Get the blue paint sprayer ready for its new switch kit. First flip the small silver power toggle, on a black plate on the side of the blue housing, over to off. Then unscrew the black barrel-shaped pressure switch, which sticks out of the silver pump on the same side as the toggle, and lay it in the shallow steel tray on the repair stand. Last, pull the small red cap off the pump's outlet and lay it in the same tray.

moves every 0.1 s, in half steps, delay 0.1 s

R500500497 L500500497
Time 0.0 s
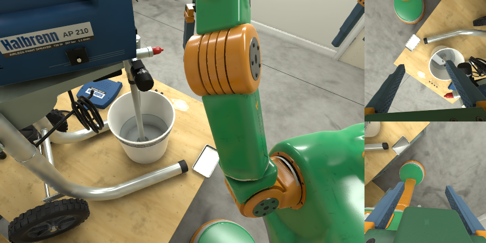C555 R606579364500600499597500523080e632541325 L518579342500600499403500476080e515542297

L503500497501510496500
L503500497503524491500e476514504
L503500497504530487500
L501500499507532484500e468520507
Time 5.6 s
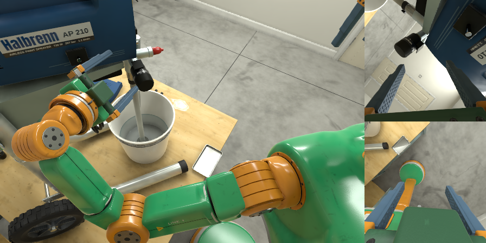C555 R606579364500600499597500523080e632541325 L472589342526531591445427540080e484609269

L466506489507484515500
hold
hold
hold
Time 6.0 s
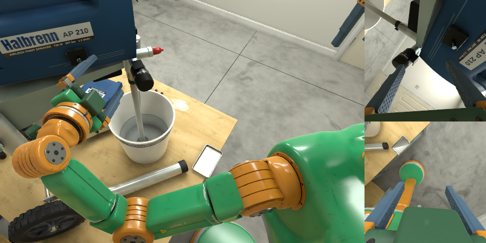C555 R606579364500600499597500523080e632541326 L466590340515529595448421532080e486613269

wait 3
L506498497
L507498499
hold
L504498499
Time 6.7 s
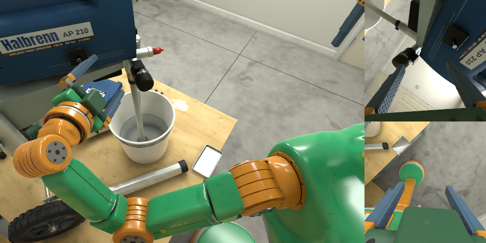C555 R606579364500600499597500523080e632541325 L466590340514529595448421532080e486613269

hold
L503498497501498501500
L499500496503494508500
L493500496504488516500
L489502497506482520500
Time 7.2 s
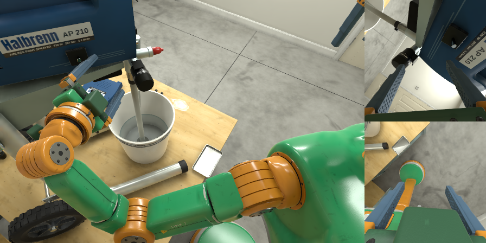C555 R606579364500600499597500523080e632541325 L466590340512528595450419530080e486614269

L486502497507480524500
L484500496509478528500
L482500493509478528500
L482500493509478528500
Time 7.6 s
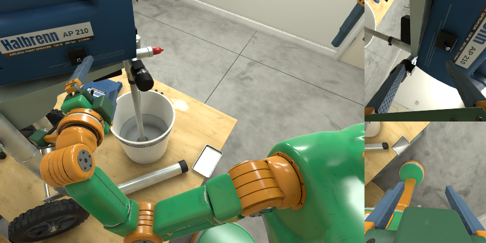C555 R606579364500600499597500523080e632541325 L462590340493523597461410519080e490620268

L483500495509476528500
L484500493509476528500
L484498493507478530500
L486498494507478527500
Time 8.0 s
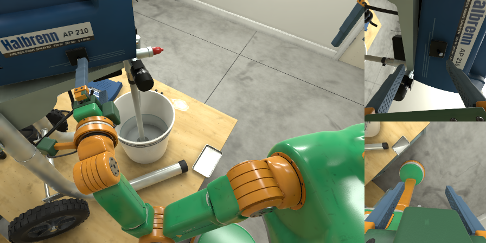C555 R606579364500600499597500523080e632541326 L458591339472512595479402506080e497627269

L486500494507480524500
L484500504506484520500
L482500516504488516500
L482502524503492508500
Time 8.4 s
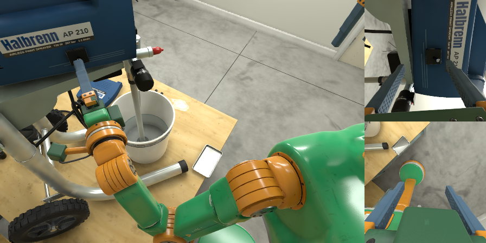C555 R606579364500600499597500523080e632541326 L454590339458500591497400499080e503633270

L486504528
L492512520
L499520504500500500500
L503522497
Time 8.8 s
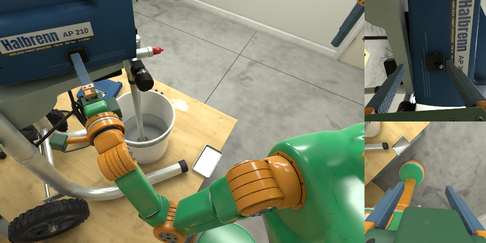C555 R606579364500600499597500523080e632541325 L451592345455497589501400497080e503634273

L503520497
L504512496
L510506490
L522508483
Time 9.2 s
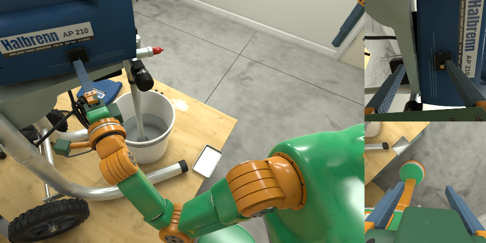C555 R606579364500600499597500523080e632541326 L451596344455497589501400497080e506636272

L535514481
L548524505
L558532532
L566536550
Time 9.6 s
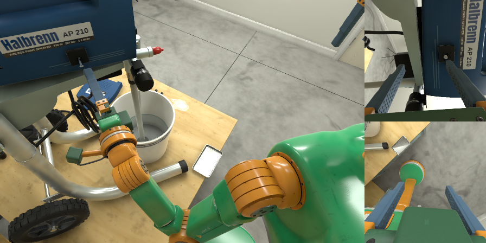C555 R606579363500600499597500523080e632541325 L457599342454497589501400497080e513639270

L568536556497502500500
L564526552e558516538
L558514543e551510539
L548504536
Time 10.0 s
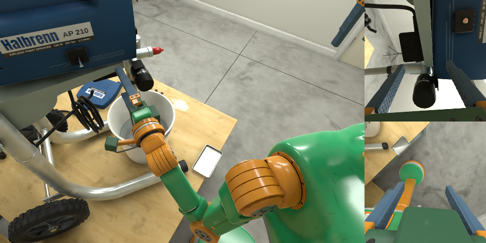C555 R606579364500600499597500523080e632541326 L471606353454497589501400498080e527643276

L536502532
L520500528
L509500525
L502500516
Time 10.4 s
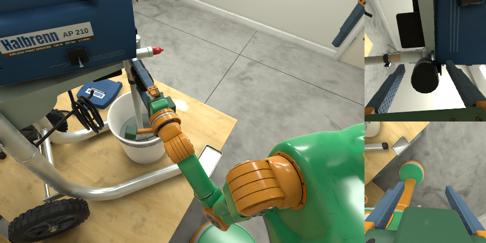C555 R606579364500600499597500523080e632541325 L478606360454497589501400497080e533644283

hold
hold
hold
hold
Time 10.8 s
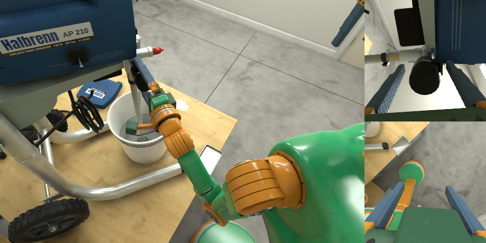C555 R606579364500600499597500523080e632541325 L478607363455497589501400498080e533643284

hold
hold
L499500499
hold
L500500497
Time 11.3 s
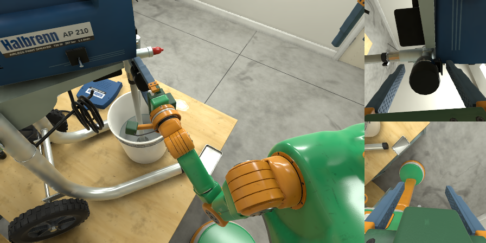C555 R606579364500600499597500523080e632541325 L478607363455498589501400498080e533643284

hold
hold
L500494497500500500460
L500492497500500500460
L501494499500500500460
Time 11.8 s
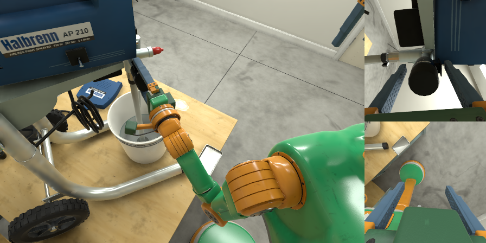C555 R606579364500600499597500523080e632541325 L478606362455498589501400498063e533643285

L503498497504500493460
L500500497521500462490
L500500497540502427490
L500502497550502409490e533492538
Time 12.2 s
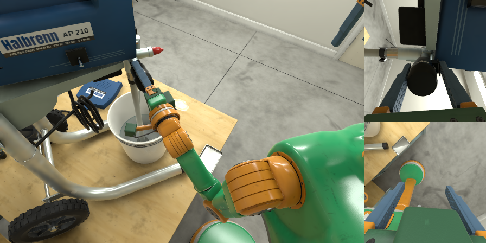C555 R606579364500600499597500523080e632541325 L478606362455498589482402489054e534643287

L500502497553500406500e517496520
L499500496551500408500e507500504
L499500496551498410500e507500501
L499500496553498409500e506500497
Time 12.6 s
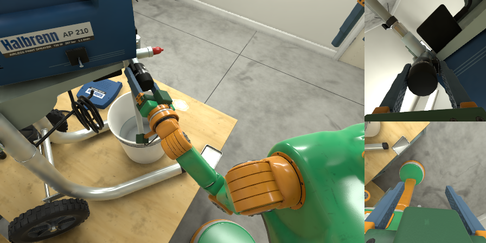C555 R606579364500600499597500523080e632541325 L478607362456499590425446462053e537642291

L499500496551498408500e509498503
L499500496550498409500e509498503
L499500496551496408500e507500499
L499498496551496408500e510498504
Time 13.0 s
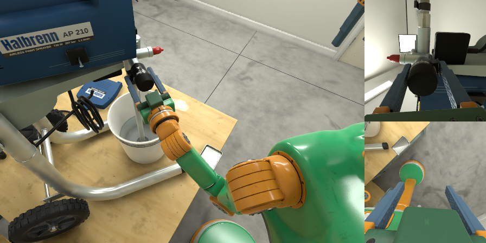C555 R606579364500600499597500523080e632541325 L478608362457498590412522458053e537643290

L499500496550496409500e510498507
L499500496549496408500e506500503
L499500496549498408500e503498503
L499500496549500408500e504498507
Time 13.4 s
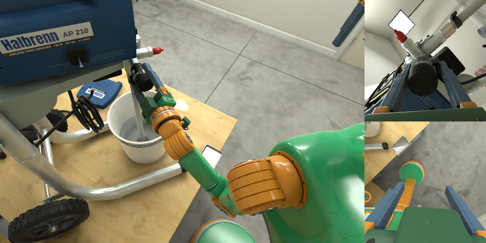C555 R607579364500600499597500523080e632542325 L479608363456498590451584478053e538643289

L497500497550500406500e501498504
L497500497551500408500e499500499
L497500497550500409500e504500501
L496500496550498409500e507500501
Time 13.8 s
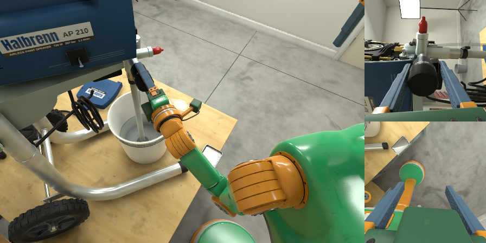C555 R607579364500600499597500523080e632541325 L480607363456499590519598510053e538643289

L496500496551498408500e506500497
L496500496553498409500e510500501
L496500496553496409500e514500503
L496500496551496408500e518498507
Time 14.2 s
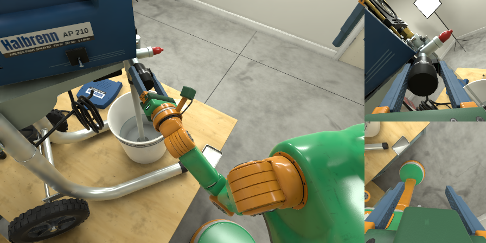C555 R607579364500600499597500523080e632541325 L480607363458499591576554536053e537643290

L496500496549494413500e524494512
L496502496531494446500
L496504496511492480500
hold
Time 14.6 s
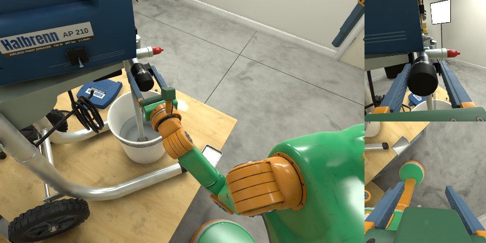C555 R606579364500600499597500523080e632542326 L480606363458497591591501542053e538642291

hold
L497506497499492499527
hold
hold
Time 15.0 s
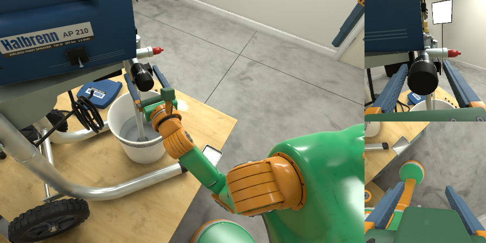C555 R606579364500600499597500523080e632542326 L480606363457498590590499543078e539642292

hold
L501498496497498509500
L499498496481498540500e479508473
L497498497464498574500
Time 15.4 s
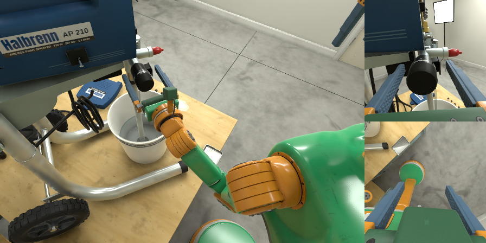C555 R606579364500600499597500523080e632542325 L480606363455497589589506545080e540642292

L499498499456498591500
L499498499454498595500
L500498500453498594500e440498444
L500496500453498594500
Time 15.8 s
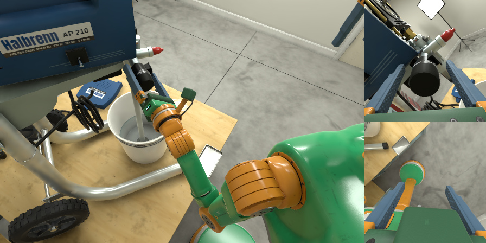C555 R606579364500600499597500523080e632542325 L479606363456495590560572534080e531644281

L503496500454498592500
L503498500456498594500
L503498500456498594500e440474458
L500498500454498592500
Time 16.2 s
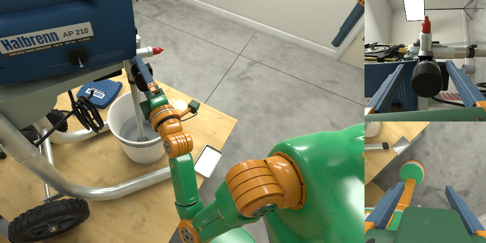C555 R606579364500600499597500523080e632542326 L479606364458493590495600505080e518641271

L500498500454496592500
L503500500454496592500
L503498500454496592500e443452475
L503498500454498592500
